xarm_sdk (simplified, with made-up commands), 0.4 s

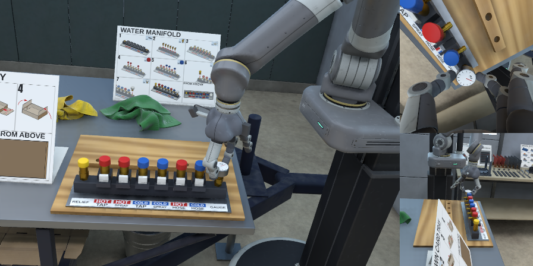R 452 144 117, -4 -5 -100, -63 -78 6, 44, tips 0 -36 176, 30 107 171, 0 31 178, -30 113 166. Camera 699 988 707, -18 -85 -49, -98 15 10
arm.set_servo_cartesian([451.8, 144.3, 116.8, 176.4, 0.2, -39.0])
arm.set_gripper_position(243)
arm.move_thumb(0.0, -35.8, 175.6)
arm.move_index(30.3, 107.5, 170.6)
arm.move_middle(0.0, 31.1, 177.8)
arm.move_ring(-30.3, 113.2, 165.8)

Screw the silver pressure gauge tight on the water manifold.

arm.set_servo_cartesian([452.5, 144.1, 116.6, 176.5, 0.1, 14.4])
arm.set_gripper_position(263)
arm.move_thumb(0.0, -36.6, 175.6)
arm.move_index(30.3, 116.9, 163.3)
arm.move_middle(0.0, 34.2, 177.8)
arm.move_ring(-30.3, 118.4, 162.1)
